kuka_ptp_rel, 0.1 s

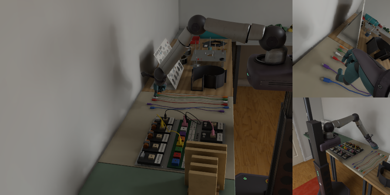R joints 8 81 0 62 112 -38 -41, 676 -192 76, 21 -1 -98, 6 -100 2, 13, tips 17 27 106, 17 67 107, 6 43 74, -10 41 67, -21 39 59. Torso joints 868. Base. Camera 279 1360 885, 25 -85 -46, -97 -25 -6

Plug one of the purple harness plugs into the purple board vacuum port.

PTP_REL {A1 -0.35, A2 1.82, A3 -0.68, A4 -1.66, A5 -0.80, A6 0.74, A7 2.88}
GRIP(12.7)
